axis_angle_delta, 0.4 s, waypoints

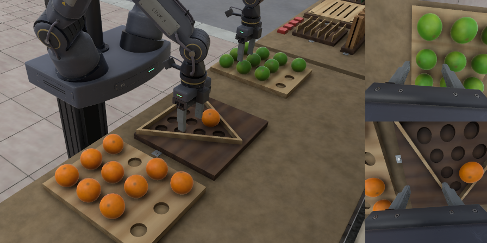R 480 -116 106, 0 0 -100, 0 100 0, 70. L 378 378 97, 0 0 -100, -1 100 0, 70. Base. Camera 952 -806 701, -48 66 -58, 79 61 3

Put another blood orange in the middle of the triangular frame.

right position: 1.1 -15.9 -1.6; rotation: -1.00 0.09 0.01 0.2
left position: 0.0 0.0 0.0
base: 0.0 0.0 0.0
